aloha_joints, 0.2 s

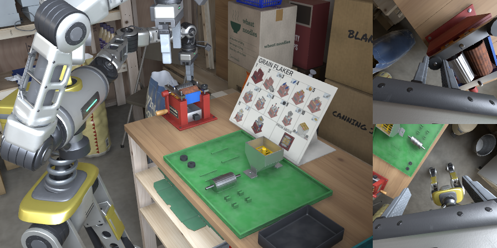R joints 157 -4 -119 61 -19 103 -125, 339 38 506, 0 0 -100, 0 -100 0, 110. L joints 41 97 -50 53 -81 86 -48, 249 726 162, 0 0 -100, -12 -99 0, 26. Torso joints 450. Base. Camera 564 -904 817, -18 86 -48, 98 18 -5
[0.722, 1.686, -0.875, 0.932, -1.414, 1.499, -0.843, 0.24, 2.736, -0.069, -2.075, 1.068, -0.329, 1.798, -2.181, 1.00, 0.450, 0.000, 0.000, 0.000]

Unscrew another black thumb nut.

[0.700, 1.677, -0.848, 0.919, -1.422, 1.503, -0.333, 0.00, 2.734, -0.071, -2.075, 1.064, -0.329, 1.799, -2.182, 1.00, 0.450, 0.000, 0.000, 0.000]
